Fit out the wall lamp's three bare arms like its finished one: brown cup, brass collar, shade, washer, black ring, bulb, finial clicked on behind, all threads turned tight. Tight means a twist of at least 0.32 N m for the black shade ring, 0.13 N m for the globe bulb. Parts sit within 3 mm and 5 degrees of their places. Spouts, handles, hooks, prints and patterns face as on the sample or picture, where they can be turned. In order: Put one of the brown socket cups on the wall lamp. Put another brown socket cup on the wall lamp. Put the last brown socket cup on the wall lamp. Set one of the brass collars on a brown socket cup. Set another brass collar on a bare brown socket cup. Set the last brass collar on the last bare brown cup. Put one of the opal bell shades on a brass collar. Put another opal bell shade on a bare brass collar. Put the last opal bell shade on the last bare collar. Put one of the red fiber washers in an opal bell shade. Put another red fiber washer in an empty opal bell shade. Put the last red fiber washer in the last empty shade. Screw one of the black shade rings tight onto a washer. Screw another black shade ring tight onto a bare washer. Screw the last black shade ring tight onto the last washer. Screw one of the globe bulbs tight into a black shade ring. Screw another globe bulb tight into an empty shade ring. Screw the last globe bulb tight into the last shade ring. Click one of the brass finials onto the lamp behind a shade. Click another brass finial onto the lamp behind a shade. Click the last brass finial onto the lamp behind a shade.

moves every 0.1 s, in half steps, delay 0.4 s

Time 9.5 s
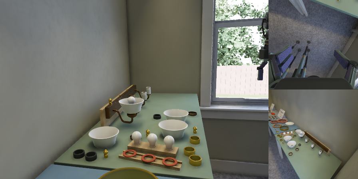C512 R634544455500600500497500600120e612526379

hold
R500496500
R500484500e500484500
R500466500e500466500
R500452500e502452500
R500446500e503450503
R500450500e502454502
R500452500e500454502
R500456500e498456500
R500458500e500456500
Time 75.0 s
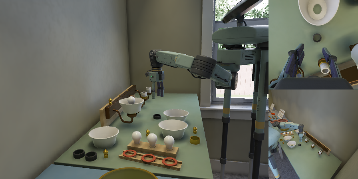C512 R532578560499600501432500427059e578528482

R539516390e605516462
R536514391e608498473
R537514389
R539514390
R539516390
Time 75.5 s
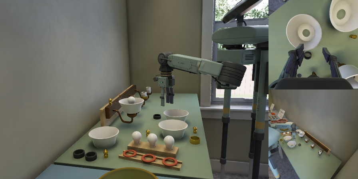C512 R542582531499600501431500427059e603536465

R538514392e594494500
R538514394e589484507
R538518392498500500500e578502507
R536526393
R531540406
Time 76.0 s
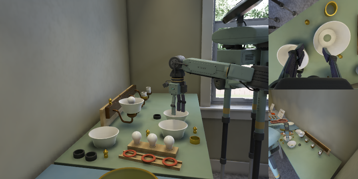C512 R552585503500600501431500427059e630540459

R527552426
R516550454
R506536481
R501520496
R500508500
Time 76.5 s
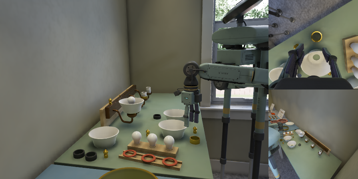C512 R561591476500600501431500427059e650543461

hold
hold
R500500500
hold
hold
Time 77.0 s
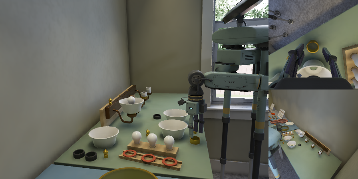C512 R563600470500600500431500427059e653547461

R500514500
R502528502
R502536502
R500530500
R500520500
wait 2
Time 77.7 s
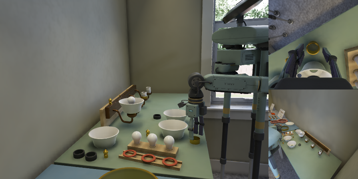C512 R564603471500600500431500427059e653549461

R500498500500500500482
hold
hold
hold
hold
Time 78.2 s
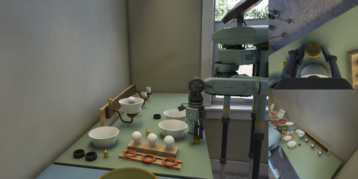C512 R564607471500600500431500427059e653551461

hold
R500500500500500500495
hold
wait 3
R500486500
R500468500
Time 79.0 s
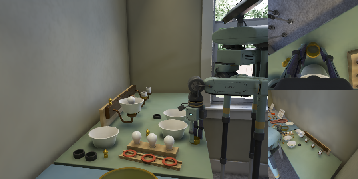C512 R564606471500600500431500427045e653551461

R499440504
R497418512
R491418541
R484434572
R478460598
R478480608
R477490612
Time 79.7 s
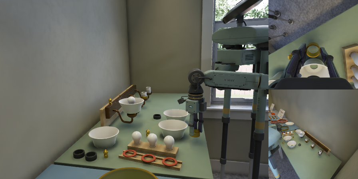C512 R563596472500600500431500427045e653545461

R477490616
R475488611
R475488613
R475490613
R477490614
